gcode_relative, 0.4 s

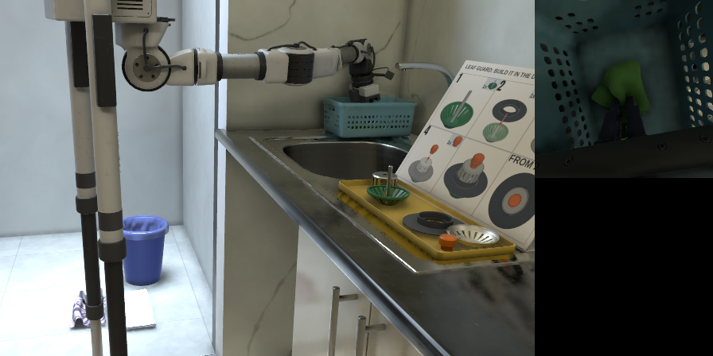R 964 118 893, 24 -5 -97, -16 -99 1, 9. Base. Camera -88 -1278 1196, 43 86 -28, 90 -44 4

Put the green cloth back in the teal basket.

G91 G1 X0.7 Y-0.5 Z-1.7 A0.0 B0.0 C0.0 S45.0
